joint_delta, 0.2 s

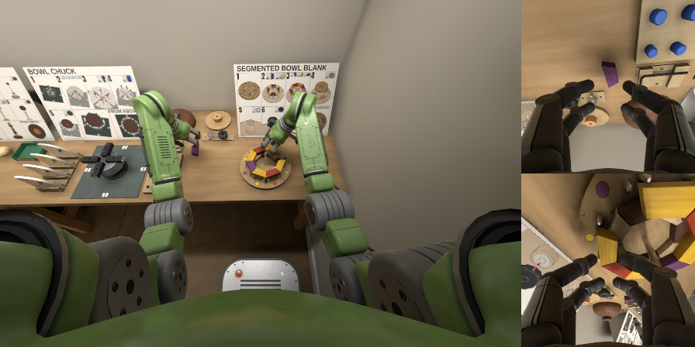R joints -9 5 53 52 161 118 -5, 595 -29 82, 16 39 -91, -93 37 -1, 27, tips 18 -22 147, 18 22 146, -18 14 144, -18 -13 144. L joints 13 5 43 71 140 128 27, 599 292 98, 32 -4 -95, 11 99 0, 38, tips 18 27 146, 18 -27 147, -18 -27 147, -18 27 146. Torso joints 679. Base. Head 0 60. Camera 100 1 709, 49 0 -87, 0 -100 0

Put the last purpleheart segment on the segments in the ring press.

R505497532498469552476499t500500500i500499501m500507502r500492502 L480524421529532369709500t500500500i500500499m500500500r500500500 B500500500
